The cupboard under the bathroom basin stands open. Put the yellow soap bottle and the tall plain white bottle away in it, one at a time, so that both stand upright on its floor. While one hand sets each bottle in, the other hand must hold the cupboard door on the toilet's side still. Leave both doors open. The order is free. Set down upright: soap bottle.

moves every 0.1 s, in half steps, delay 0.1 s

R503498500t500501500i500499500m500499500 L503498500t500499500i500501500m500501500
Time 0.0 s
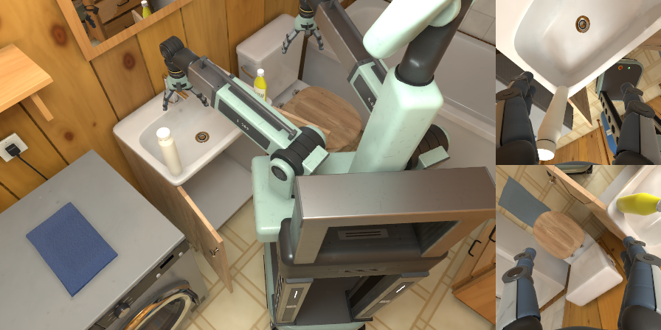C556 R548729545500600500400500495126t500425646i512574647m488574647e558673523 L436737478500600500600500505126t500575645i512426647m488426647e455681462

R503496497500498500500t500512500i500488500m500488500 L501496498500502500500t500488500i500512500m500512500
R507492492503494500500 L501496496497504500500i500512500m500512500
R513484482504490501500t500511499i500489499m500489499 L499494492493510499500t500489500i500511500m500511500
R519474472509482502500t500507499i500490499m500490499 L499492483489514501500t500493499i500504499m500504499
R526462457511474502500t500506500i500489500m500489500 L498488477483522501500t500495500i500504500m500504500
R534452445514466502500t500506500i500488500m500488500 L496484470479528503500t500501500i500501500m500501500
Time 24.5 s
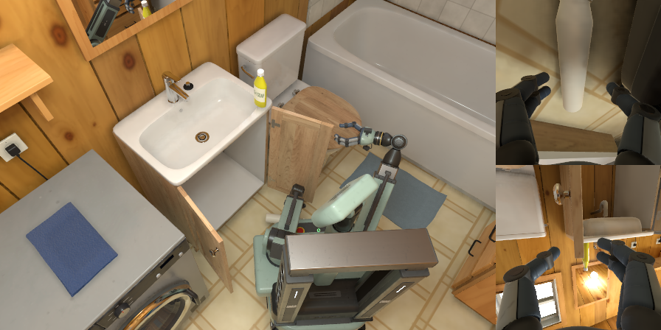C556 R593805499411521540459500409055t500463645i512536646m488536646e641810458 L546979482480597486487484402086t500552646i512449646m488449647e551908469

R451500521t500506499 L500558500509502508500t500495500i500504500m500503500
R449498522t500504500i500496500m500496500 L500562500511502509500i500505500m500505500
R453498521t500505500i500495500m500495500 L500556500510502506500t500493500i500505500
R460498519t500504500i500495500m500495500 L501548498509502505500t500498500i500504500m500504500
R468498512t500504500i500495500m500495500 L501536498507502504500t500499500m500503500
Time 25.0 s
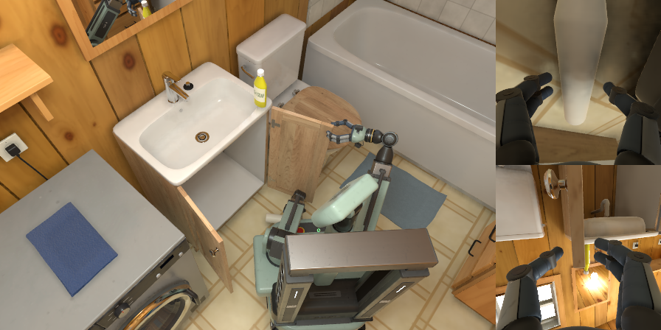C556 R584805503411521540459500409043t500470645i512530646m488530646e633810461 L545991482475596493486489402075t500546646i512454646m488454647e554918466

R477500509t500504500i500495500m500495500 L501526498505502504500
R486500507t500504500i500495500m500495500 L500516500t500499500i500504500m500504500
Rt500505499i500496499m500496499 Lt500491500i500509500m500509500
Rt500502500i500498500m500498500 Lt500499500i500502500m500502500
R500498500t500505499i500496499m500496499 Lt500492500i500507500m500506500
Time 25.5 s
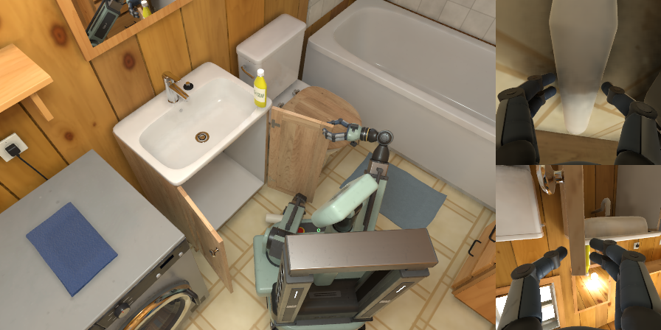C556 R581805504411521540459500409032t500475645i512524646m488524646e631810462 L545994482473596495485491401065t500542646i512460646m488460647e555921465

Rt500503501i500497501m500497501 Lt500492500i500509500m500509500
Rt500502500i500499500m500499500 Lt500488500i500512500m500512500
Rt500508498i500494499m500494499 Lt500488500i500512500m500512500
Rt500504500i500496500m500496500 Lt500496499i500502500m500503500
Rt500503501 Lt500487497i500508498m500508498
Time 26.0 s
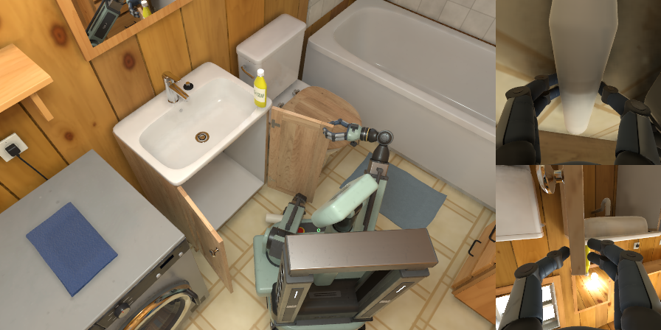C556 R581805504411521540459500409019t500483644i512519646m488519646e631810462 L545994482473596495485491401051t500535646i512468647m488467647e555921465

Rt500497502i500497501m500497501 Lt500479493i500514496m500515496
Rt500499500i500499500m500499500 Lt500478493i500516495m500517495
Rt500509497i500494498m500494498 Lt500477493i500519495m500519495
Rt500518493i500488496m500488496
Rt500521491i500485494m500485494
Rt500517493
